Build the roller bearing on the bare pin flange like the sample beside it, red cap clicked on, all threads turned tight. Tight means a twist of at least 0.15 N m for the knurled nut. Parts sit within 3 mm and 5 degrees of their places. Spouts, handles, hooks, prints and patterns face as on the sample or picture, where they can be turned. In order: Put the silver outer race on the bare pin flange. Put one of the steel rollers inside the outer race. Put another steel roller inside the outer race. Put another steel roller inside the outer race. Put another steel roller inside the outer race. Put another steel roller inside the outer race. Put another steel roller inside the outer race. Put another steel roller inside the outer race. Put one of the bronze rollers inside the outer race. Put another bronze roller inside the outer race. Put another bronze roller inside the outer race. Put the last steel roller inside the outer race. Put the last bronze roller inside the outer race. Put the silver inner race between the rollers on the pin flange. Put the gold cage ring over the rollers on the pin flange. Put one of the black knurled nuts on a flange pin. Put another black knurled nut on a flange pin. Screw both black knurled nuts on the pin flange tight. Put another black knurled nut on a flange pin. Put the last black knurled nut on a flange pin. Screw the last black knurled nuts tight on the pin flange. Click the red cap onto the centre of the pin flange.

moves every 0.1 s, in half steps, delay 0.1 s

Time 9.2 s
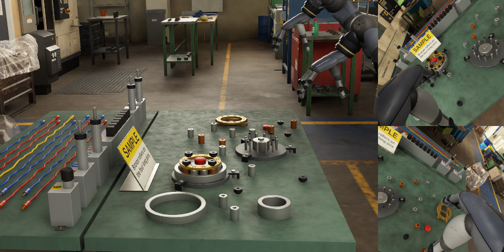C516 R594561725500600500403500523096t515488623i521606624m504606625r487607622l472604602e651521793 L597582620500600500597500477096t515512623i521394624m504394625r487393622l472396602e657583563

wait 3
L498500501502502501500
L498500501504502499500
L496498501506504500500
L493498502506504500500e496512501
L493498504508504500500
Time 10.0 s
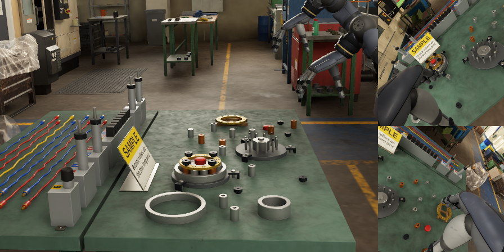C516 R594561725500600500403500523096t515488623i521606624m504606625r487607622l472604602e651521793 L596581621500600505596501474096t515512623i521394624m504394625r487393622l472396602e657585564

L490498506510506501500
L490500506511508499500e498512501
L490498506513508499500e493520502
L486496506514508502500e493516504
L483496508514510502500e491518504
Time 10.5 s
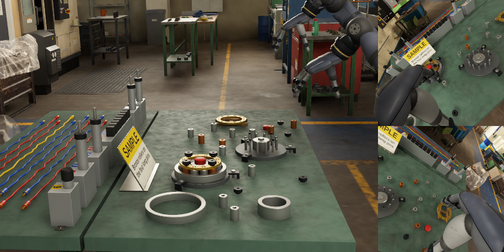C516 R594561725500600500403500523096t515488623i521606624m504606625r487607622l472604602e651521793 L593581623501599517594505467096t515512623i521394624m504394625r487393622l472396602e656588564

L483496510516512502500e493516504
L482494513518512503500e488522505
L479494515520512504500e488520507
L477492514520512504500e483520508
L475490516519514505500e479520509
